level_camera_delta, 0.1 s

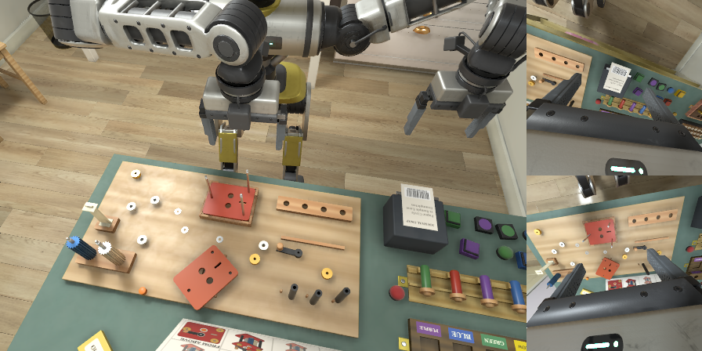R -33 442 357, 0 100 0, 100 0 -9, 110. L 347 471 407, 0 100 0, 100 0 -6, 110. Base. Camera 742, 0 84 54, 100 0 0

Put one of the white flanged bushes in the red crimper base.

R465520503500508500500 L499500500 B500500500
